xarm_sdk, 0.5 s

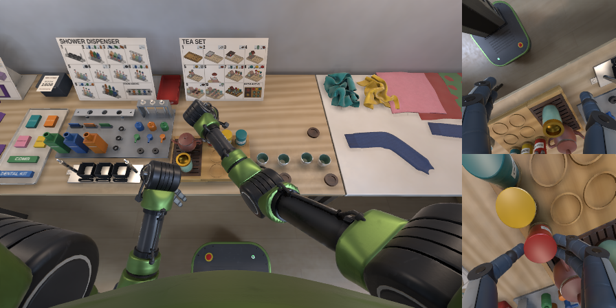R 616 85 903, 0 -1 -100, -93 37 -1, 41, tips 0 -28 144, 12 30 146, -12 29 146. L 340 232 967, 0 0 -100, 57 82 0, 126, tips 0 75 145, 12 -74 146, -12 -74 146. Base. Head 0 62. Camera 97 1 1694, 47 0 -88, 0 -100 0
right.set_servo_cartesian([615.8, 84.8, 903.1, -179.7, -0.2, -112.0])
right.set_gripper_position(274)
right.move_thumb(0.0, -28.3, 144.1)
right.move_index(11.5, 29.6, 145.9)
right.move_middle(-11.5, 29.3, 146.1)
left.set_servo_cartesian([340.2, 232.1, 966.8, 179.8, -0.1, 145.4])
left.set_gripper_position(850)
left.move_thumb(0.0, 75.3, 145.3)
left.move_index(11.5, -74.2, 146.4)
left.move_middle(-11.5, -74.2, 146.4)
base.move(0.0, 0.0, 0.0)
head.move(-0.1, 62.0)

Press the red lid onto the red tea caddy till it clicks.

right.set_servo_cartesian([616.2, 85.9, 901.1, -179.9, -0.1, -111.9])
right.set_gripper_position(172)
right.move_thumb(0.0, -7.1, 137.1)
right.move_index(11.5, 10.9, 141.1)
right.move_middle(-11.5, 10.5, 141.2)
left.set_servo_cartesian([340.3, 232.1, 966.7, 179.9, -0.2, 145.4])
left.move_thumb(0.0, 76.1, 145.1)
left.move_index(11.5, -74.2, 146.5)
left.move_middle(-11.5, -74.2, 146.5)
base.move(-0.2, -0.1, 0.0)
head.move(-0.1, 61.9)
